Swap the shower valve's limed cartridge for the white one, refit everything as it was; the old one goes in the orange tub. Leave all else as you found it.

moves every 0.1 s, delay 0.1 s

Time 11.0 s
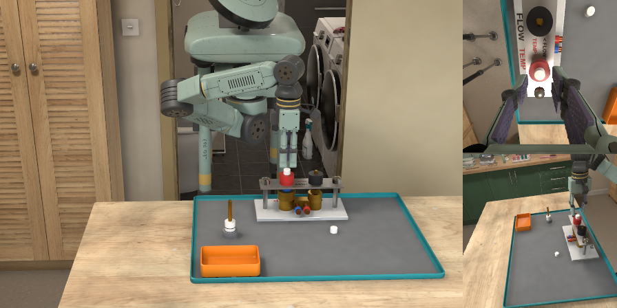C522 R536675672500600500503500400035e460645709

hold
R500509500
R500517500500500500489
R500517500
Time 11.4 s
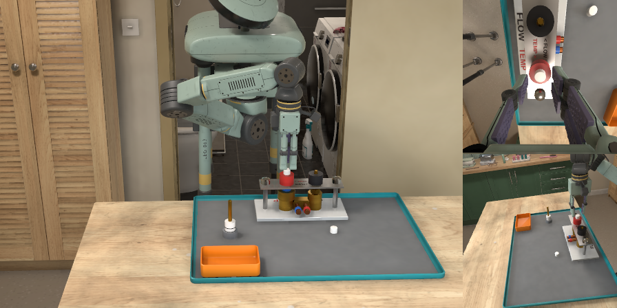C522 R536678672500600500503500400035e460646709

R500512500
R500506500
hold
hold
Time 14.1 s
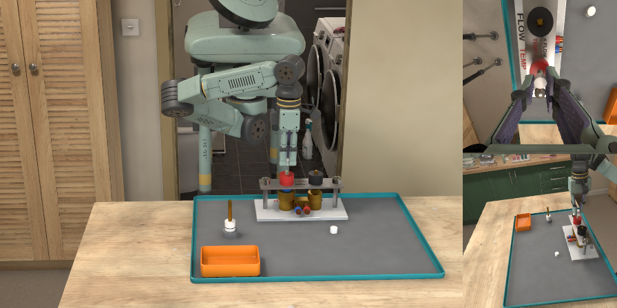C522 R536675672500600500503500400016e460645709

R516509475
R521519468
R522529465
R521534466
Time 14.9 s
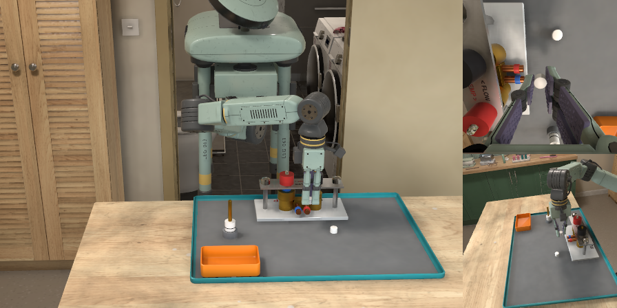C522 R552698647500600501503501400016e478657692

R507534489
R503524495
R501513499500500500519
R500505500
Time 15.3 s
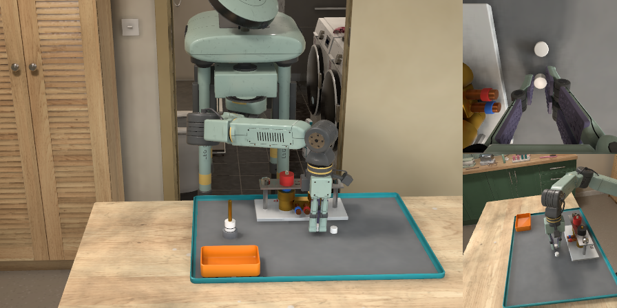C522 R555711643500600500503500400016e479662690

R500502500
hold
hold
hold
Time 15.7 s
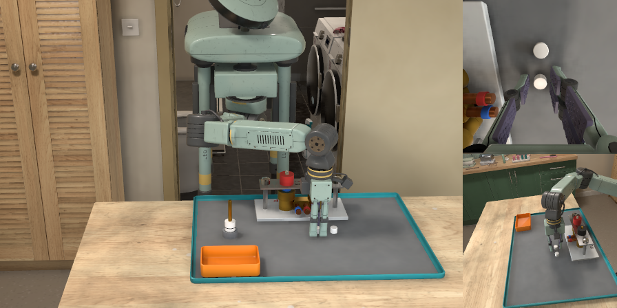C522 R555712643500600501503501400036e479662690

hold
hold
R500486500
R500472501
R500461504
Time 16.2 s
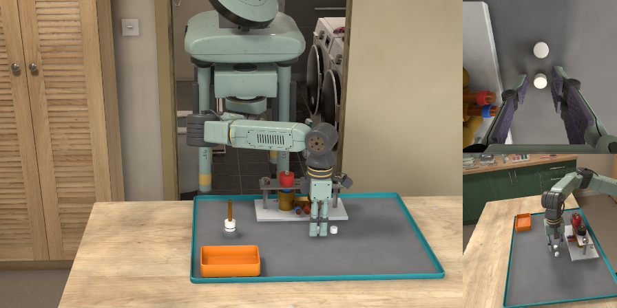C522 R555710642500600501503501400035e479661690

R500458508
R501457514
R501458521500500500522
R501463528
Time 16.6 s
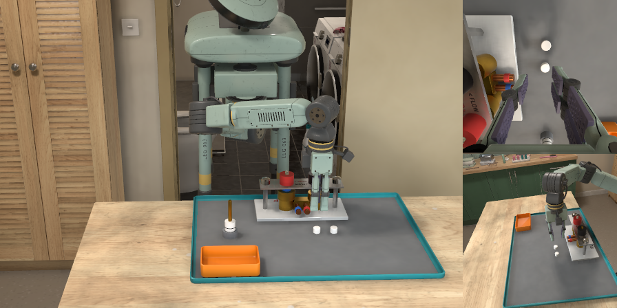C522 R555692646500600500503500400035e481653693

R501469533
R502478538
R502485542
R501497536
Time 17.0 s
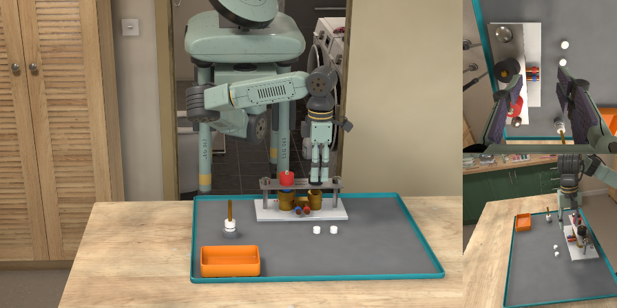C522 R556678661500600500503500400056e478645698

R501506526
R501507514
hold
hold
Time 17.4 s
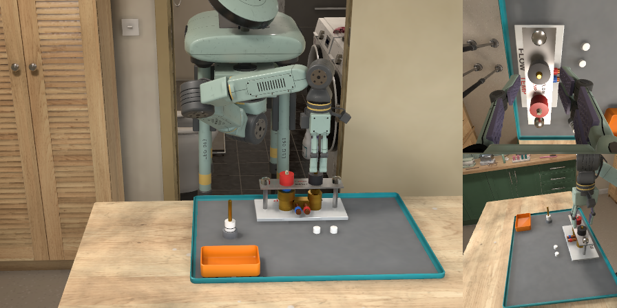C522 R556678672500600500503500400057e474643701

hold
R500513500
R500525500500500500488
R500525500
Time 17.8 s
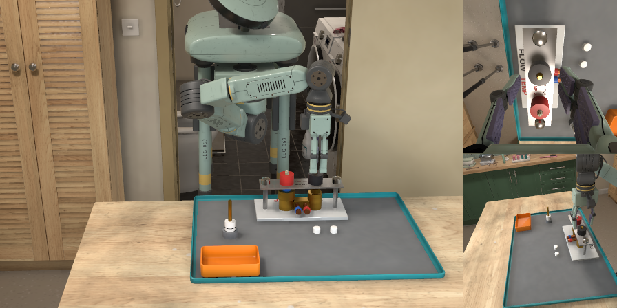C522 R556682673500600500503500400057e473646700

R500516500
R500509500
hold
hold
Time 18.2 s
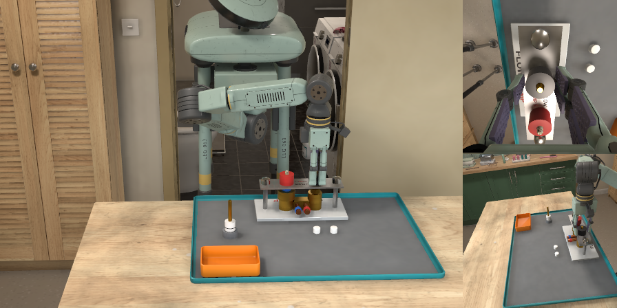C522 R556688672500600500503500400045e472647699

R500499500500500500460
R500499500500500500460
R500500500500500500460
R500500499499500500462
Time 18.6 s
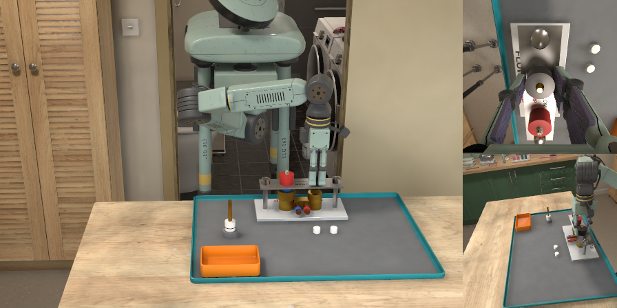C522 R556688673500600500503500400038e472647699

hold
hold
hold
hold
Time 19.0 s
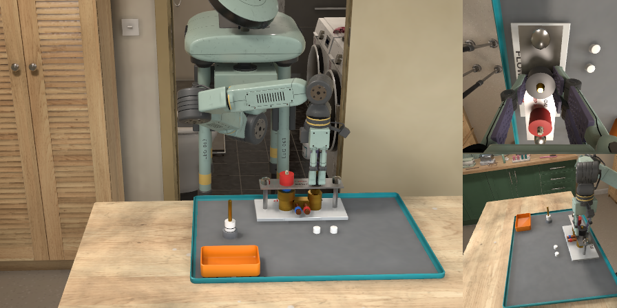C522 R556688673500600500503500400037e472647699

hold
hold
R500488499
R500476499
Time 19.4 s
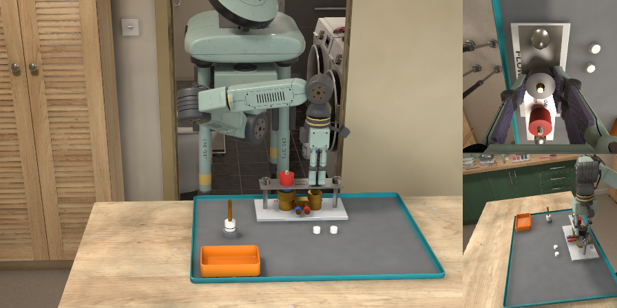C522 R556688672500600500503500400037e473647700

R500472500
R500477500
R500475499
R500478500
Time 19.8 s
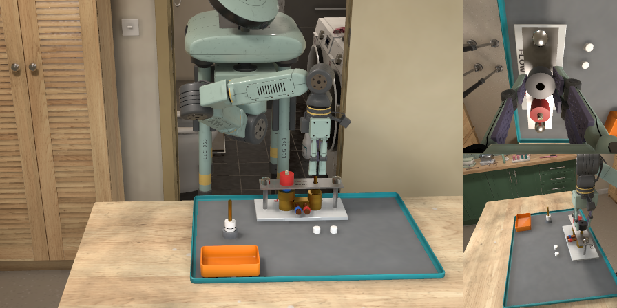C522 R556680672500600500503500400037e474644701

R500487500
R501498500
R501506500
hold
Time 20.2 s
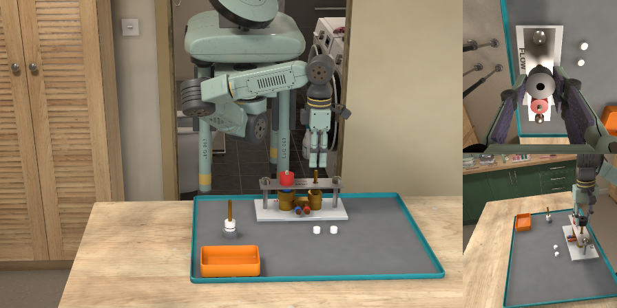C522 R556676672500600500503500400037e475642701

hold
hold
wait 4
R506498491
R514497482
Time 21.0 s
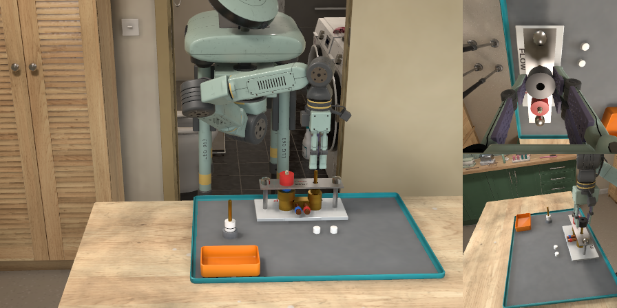C522 R557676672500600500503500400037e475643701

R520507474
R524519469
R524527469
R523530471
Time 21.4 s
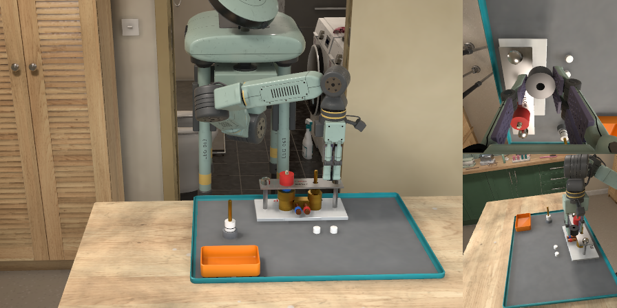C522 R566681660500600501503501400037e485644696

R521532473
R520534473
R518537476
R515538480
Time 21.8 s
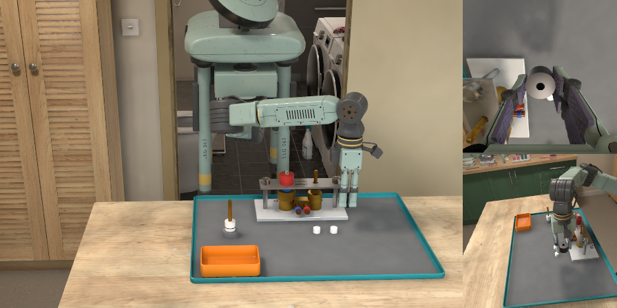C522 R575698647500600500503501400037e497654688

R510534487
R505527493
R502517497
R500510500500500499521
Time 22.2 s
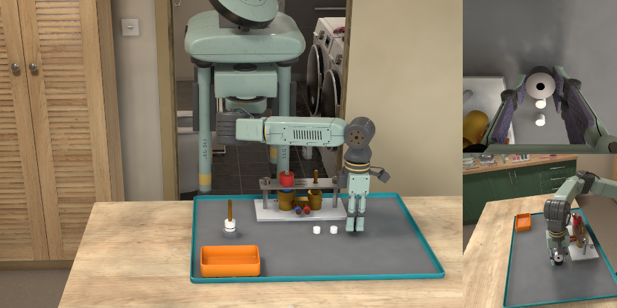C522 R578709643500600500503500400037e499659686

R500505500
R500502500500500500500
hold
hold
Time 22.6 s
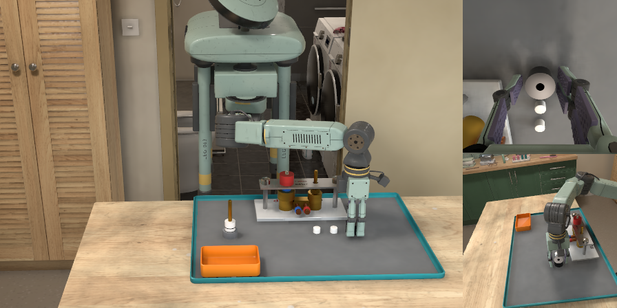C522 R578711643500600500503500400056e499661685

hold
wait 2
R499484500
R497468502
R491459507
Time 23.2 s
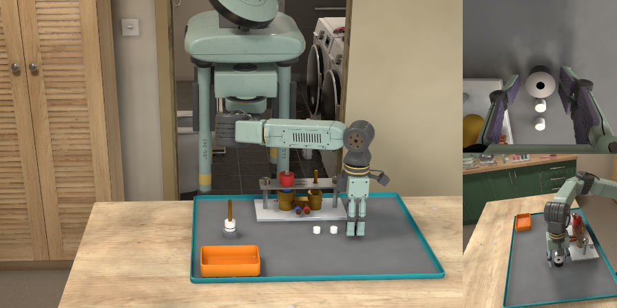C522 R578706643500600500503500400058e499658686

R482456511
R475461516
R470465520
R466468523
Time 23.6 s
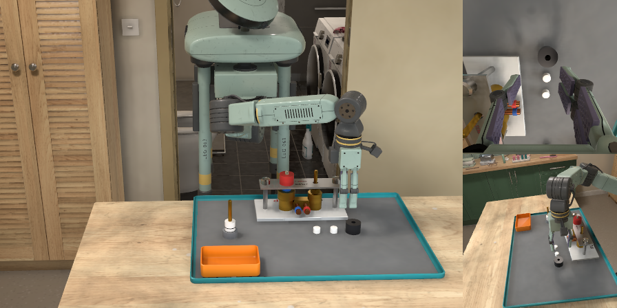C522 R570688649501600499503499400058e490649692

R463472524
R461477525
R460481526
R458486528
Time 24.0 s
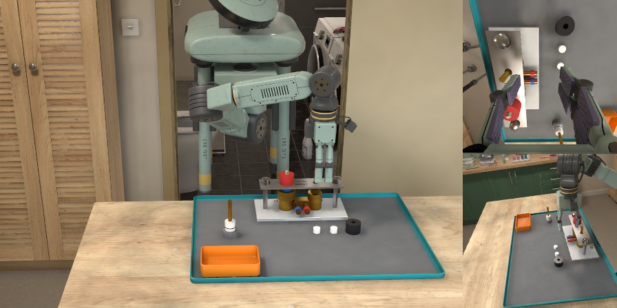C522 R556678659501600499503499400058e479644698

R459493528
R468506521
R478516514
R489513507
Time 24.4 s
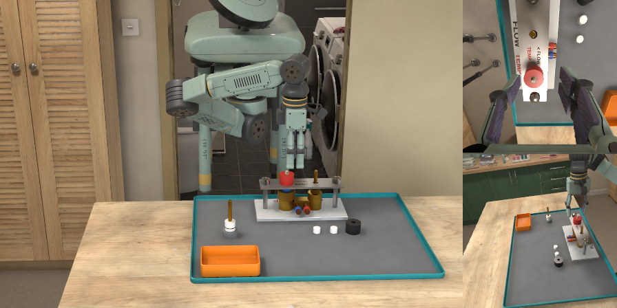C522 R538676671501600499503499400058e460646709

hold
hold
R501501500
hold
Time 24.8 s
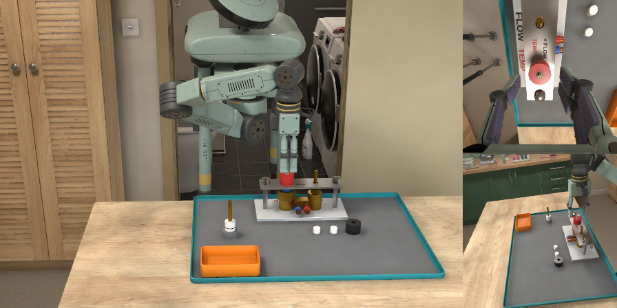C522 R536678672500600500503500400058e459646709

hold
R500513500
R500525500500500500487
R500525500
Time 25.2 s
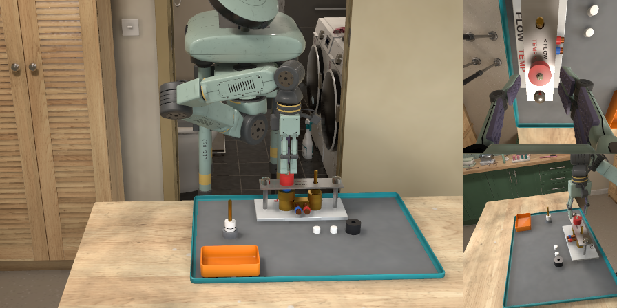C522 R536682672500600500503500400058e458649709

R500517500
R500508500
hold
hold
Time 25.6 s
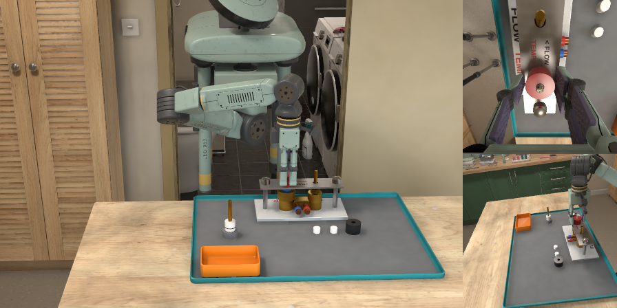C522 R536688672500600500503500400045e457651708

R499500500500500500460
R499500500500500500460
R500500500500500500460
R500500499500500500490
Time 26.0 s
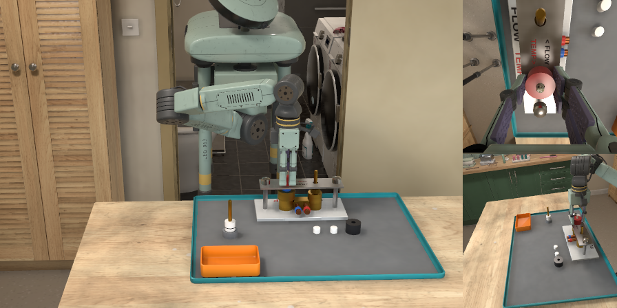C522 R536688672500600500503500400038e457651708

R500500499500500500490
R500500499500500500490
hold
hold
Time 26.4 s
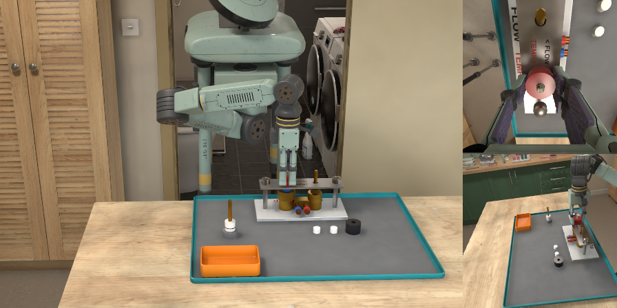C522 R536688672500600500503500400037e457651708

hold
hold
R500487499
R500476499
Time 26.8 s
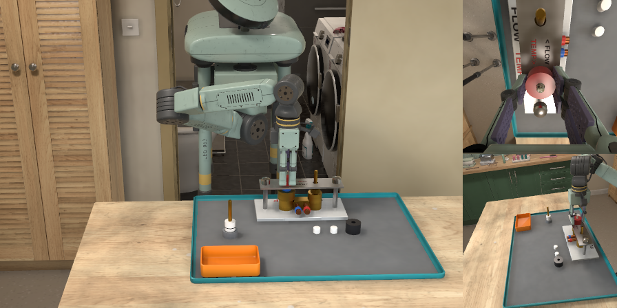C522 R536688672500600501503501400037e457650708

R501473500
R501477500
R500474500
R500477500
